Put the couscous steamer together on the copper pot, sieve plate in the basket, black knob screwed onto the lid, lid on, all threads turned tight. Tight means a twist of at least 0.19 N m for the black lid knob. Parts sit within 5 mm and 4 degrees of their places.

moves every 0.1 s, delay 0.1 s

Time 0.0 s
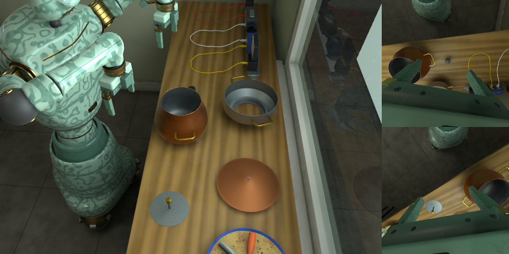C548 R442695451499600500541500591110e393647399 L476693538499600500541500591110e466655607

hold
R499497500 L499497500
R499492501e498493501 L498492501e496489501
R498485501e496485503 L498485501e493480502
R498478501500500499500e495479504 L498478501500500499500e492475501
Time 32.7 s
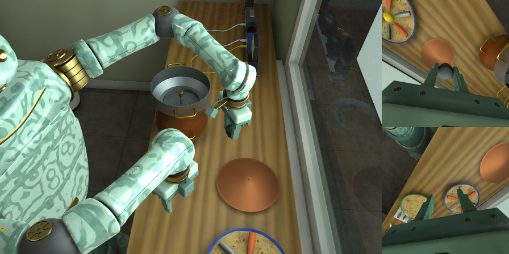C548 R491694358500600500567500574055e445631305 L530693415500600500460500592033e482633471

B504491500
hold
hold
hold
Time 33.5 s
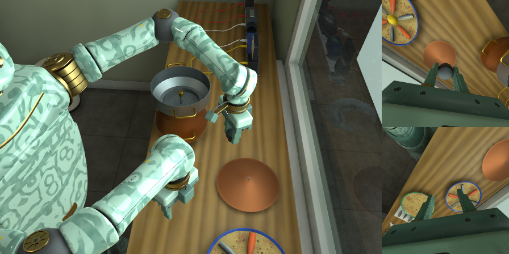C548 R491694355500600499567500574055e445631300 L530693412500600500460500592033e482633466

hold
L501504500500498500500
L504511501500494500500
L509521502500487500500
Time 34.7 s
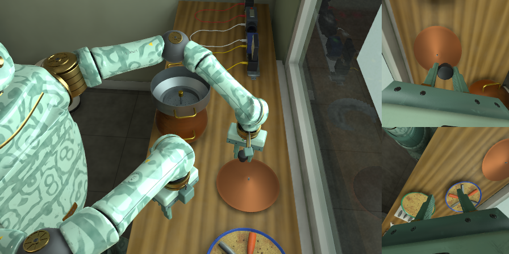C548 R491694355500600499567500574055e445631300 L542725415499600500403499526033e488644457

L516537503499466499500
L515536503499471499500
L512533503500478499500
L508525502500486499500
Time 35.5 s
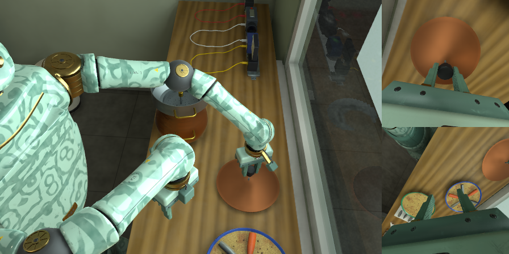C548 R491694355500600499567500574055e445631300 L550747417500600500404500471033e491659443

hold
hold
L500499500
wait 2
L500502500500496500500e500499497
L500505499500493500500e501502494
L500507499499493500500e501503494
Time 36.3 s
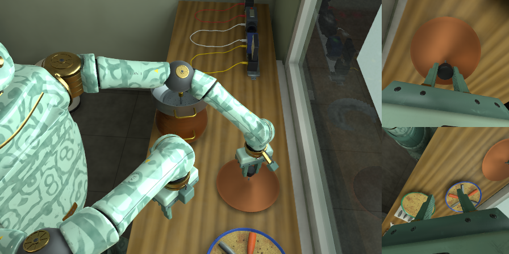C548 R491694355500600499567500574055e445631300 L551748416500600500406500467033e491659442

L500509499499494500500e500506494
L500508499500496500500e499508495
L499507500e500507496
L499506500
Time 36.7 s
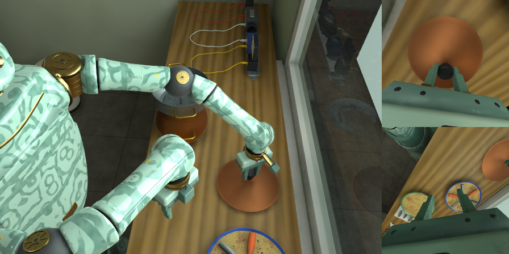C548 R491694355500600499567500574055e445631300 L551752416500600499408499460033e491662439

L500505500
L500505500
L499504500500503500500
L500502500500522500500
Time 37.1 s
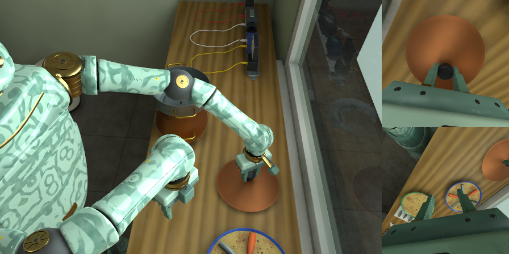C548 R491694355500600499567500574055e445631300 L551754416499600499408499461033e491664438

L500502500500543499500
L499502500500551499500
L499502501500554499500
L500502501500555499500
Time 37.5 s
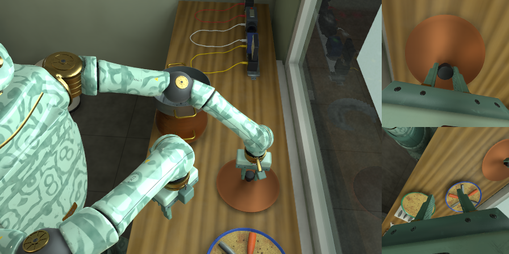C548 R491694355500600499567500574055e445631300 L551754416499600499403499522033e490666438

L500502501500553499500e501502500
L500502500499553499500
L500502500499553499500
L500502500499554499500
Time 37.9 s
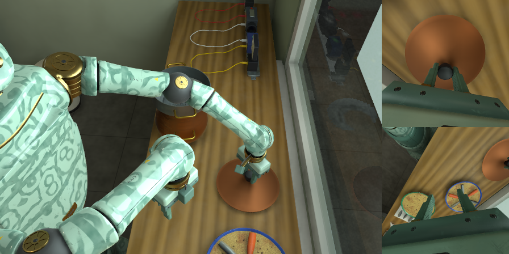C548 R491694355500600499567500574055e445631300 L551754416499600500450499586033e490667438

L500502500499554499500
L500502500499553500500
L500502500499554500500e499502499
L500502500499553500500
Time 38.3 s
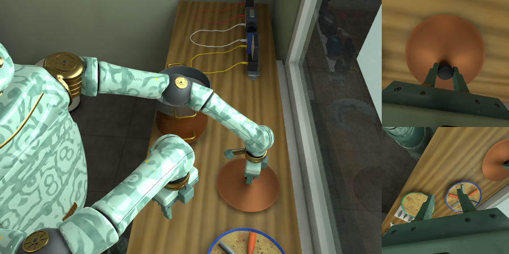C548 R491694355500600499567500574055e445631300 L551754416499600500528500596033e490669439

L499502500499553500500
L499502500499554500500
L499502500499554500500
L499502499499554500500
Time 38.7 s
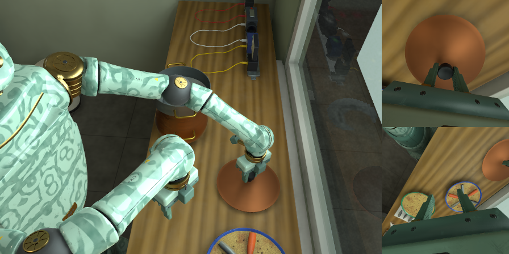C548 R491694355500600499567500574055e445631300 L551754416499600501589500545033e489670439

L499502499499554500500e500501500
L499502500500554500500
L499502500500553500500
L499502500500554500500
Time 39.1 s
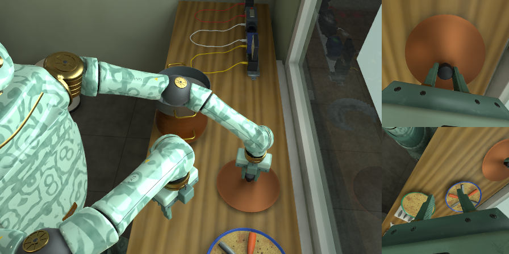C548 R491694355500600499567500574055e445631300 L551754416500600500594500466033e489670439

L498502500500555500500
L498502500500554500500
L499502500500554500500e500501500
L499502500500554500500
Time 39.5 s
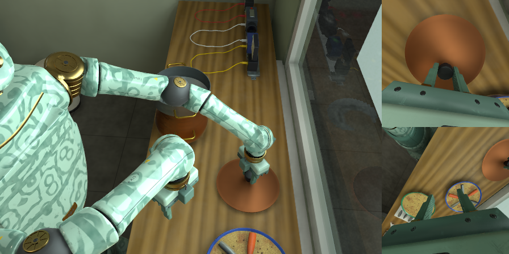C548 R491694355500600499567500574055e445631300 L551754416500600500540500408033e488672440

L499502500500553500500
L499502501500554500500
L499502501500550500500
L499502501500531500500
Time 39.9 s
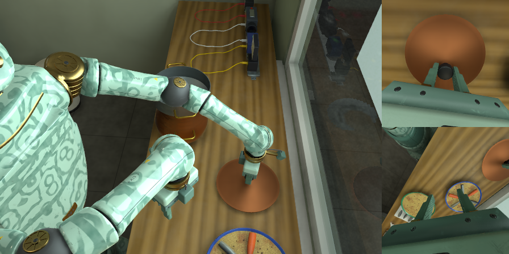C548 R491694355500600499567500574055e445631300 L551754416500600500461500408033e488673440

hold
L500502500500502500500
hold
hold
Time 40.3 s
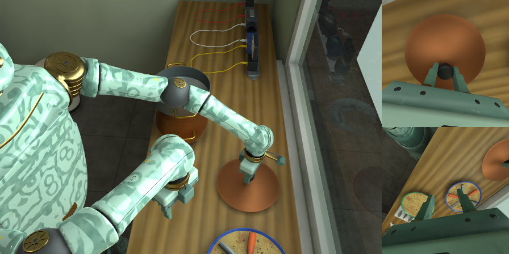C548 R491694355500600499567500574055e445631300 L551754416500600500445499417033e488673440

L499502500500500500515
hold
hold
L500500500
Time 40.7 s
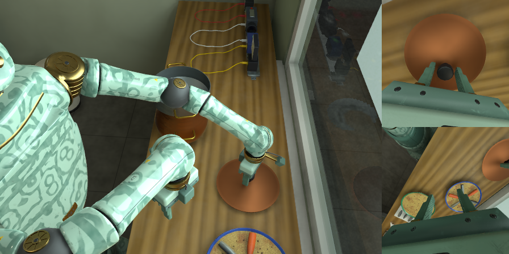C548 R491694355500600499567500574055e445631300 L551755416499600500445499417048e488674440

L499499500500496500500
L499499500500477500500e501496501
L500499500500457500500
L500499500500448500500
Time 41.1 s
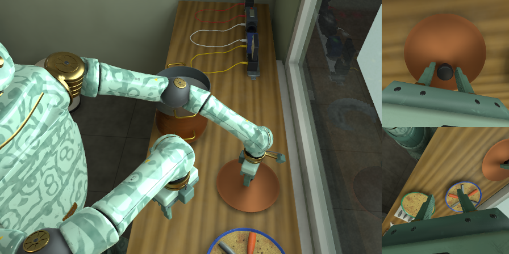C548 R491694355500600499567500574055e445631300 L551755416500600500466500406048e488673440

L500499500500447500500
L500498501500446500500
L499498500500447500500e502495500
L499499500500447500500
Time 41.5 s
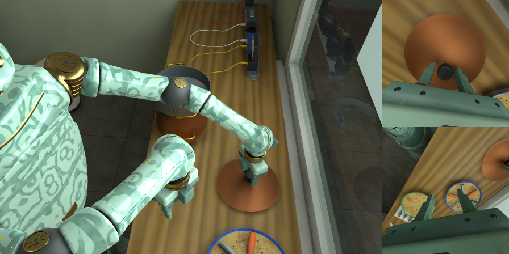C548 R491694355500600499567500574055e445631300 L551755416500600500545500411048e488673440

L499499500500447500500
L499499500500447501500
L500499500500447501500
L500499500500447500500e502495499
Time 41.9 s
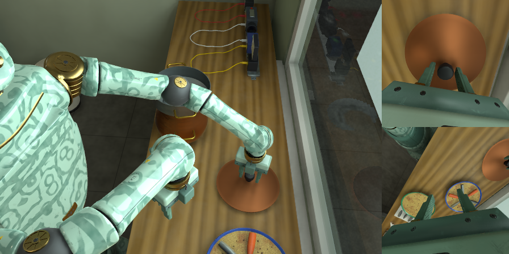C548 R491694355500600499567500574055e445631300 L551755416499600500596501472048e489671440

L499498500500447500500
L499498500500446500500
L499499500500447501500
L500499501500447501500
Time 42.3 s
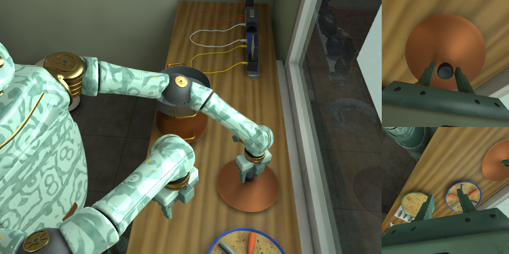C548 R491694355500600499567500574055e445631300 L551754416499600500586501551048e489670440

L500499500500448500500
L499499500500447500500e502495500
L499499500500446500500
L499498499500446500500
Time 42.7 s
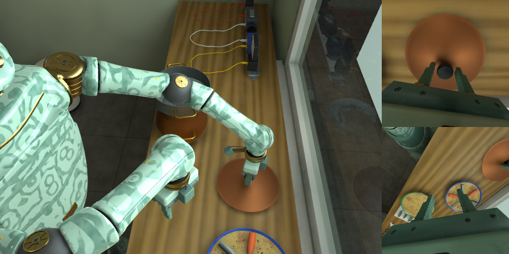C548 R491694355500600499567500574055e445631300 L551754416499600500522500598048e490669439

L499499500500448501500
L500499500500447501500
L500499500500446500500e501494499
L499499500500447500500
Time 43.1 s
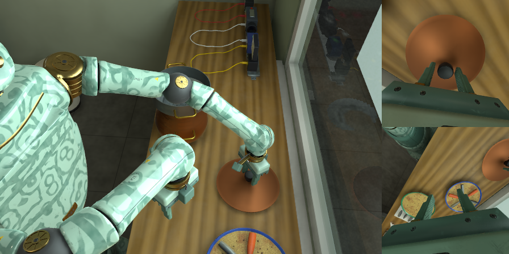C548 R491694355500600499567500574055e445631300 L551754416499600500444500583048e490668439

L499498500500447500500
L500499500500446500500
L500499500500447500500
L500498500500447500500e502494499
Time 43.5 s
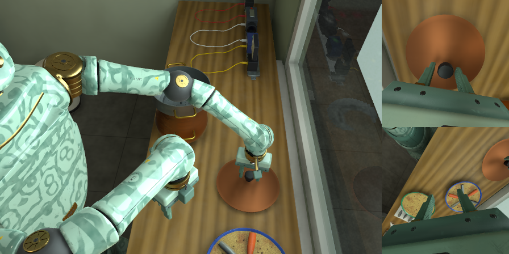C548 R491694355500600499567500574055e445631300 L551754416499600499401499516048e491666439

L499498500500451500500
L499499500500469500500
L500499500500489500500
hold
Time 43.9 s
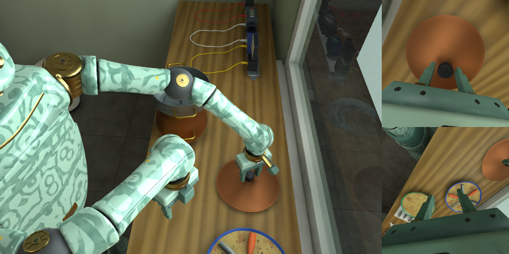C548 R491694355500600499567500574055e445631300 L551753416499600499408499460048e491664439

L499500500500500500460
L499500501500500500460
L500499501500500500464
hold
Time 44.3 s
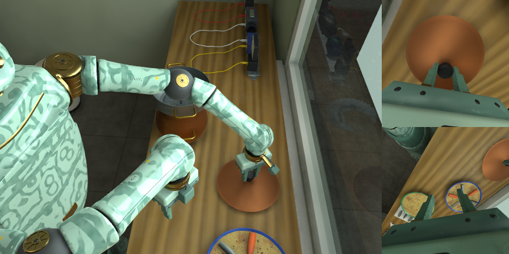C548 R491694355500600499567500574055e445631300 L551753416499600499409499460034e491664439

L499500500500504500500
L499500500500523500500
L499501500500543500500
L500502500500551499500
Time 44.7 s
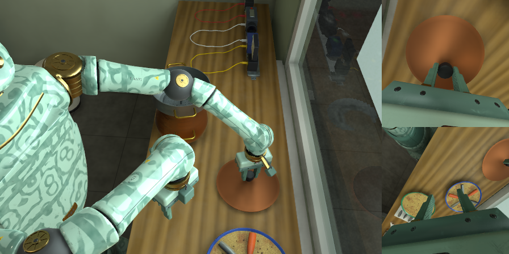C548 R491694355500600499567500574055e445631300 L551753416499600499401499483033e491664439

L499503500500553499500e500504499
L500504500500553500500
L500504500500554499500
L499504500500554499500
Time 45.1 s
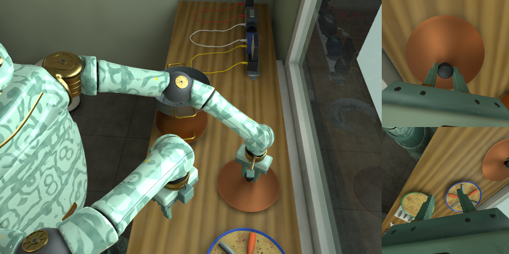C548 R491694355500600499567500574055e445631300 L551753416499600500419499559033e490666438

L499504500499554500500
L500504500499553500500
L499504500499553499500e500502501
L499504500499553499500e501501502
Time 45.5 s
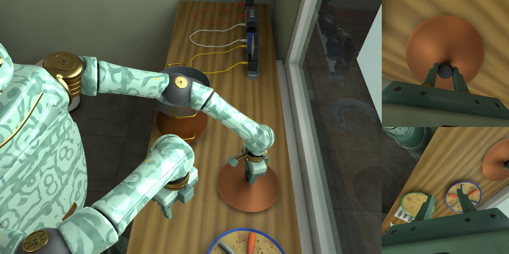C548 R491694355500600499567500574055e445631300 L551753416499600500488500599033e490668438

L499505500499554500500
L499505500499554500500
L499505500499553500500
L499505500499554500500
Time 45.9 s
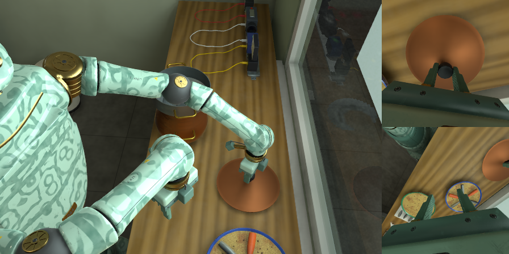C548 R491694355500600499567500574055e445631300 L551753416499600500564500577033e490669439

L499505500499554500500
L499505500499553500500e499502500
L499505500499554500500
L499505499500553500500
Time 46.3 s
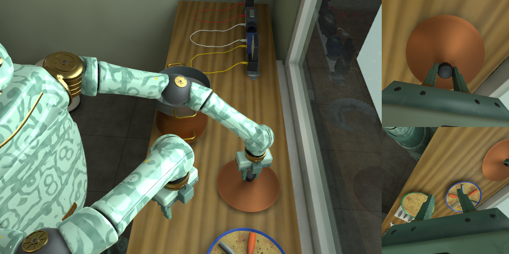C548 R491694355500600499567500574055e445631300 L551753416500600500600500506033e489670439

L499505499500553500500
L499505500500554500500
L498505500500553500500
L498505500500554500500
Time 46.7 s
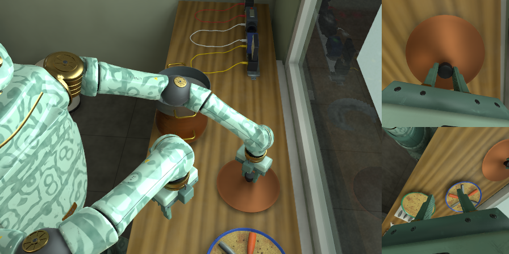C548 R491694355500600499567500574055e445631300 L551753416500600500573500431033e489671440

L499505501500553500500e500502500
L499505501500554500500e500501500
L499505501500554500500
L499505501500554500500
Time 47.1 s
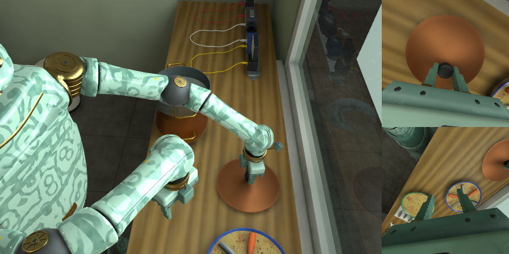C548 R491694355500600500567500574055e445631300 L551754416500600500500500400033e489671440

L499505501500550500500
L499505501500531500500
L499505501500511500500
hold
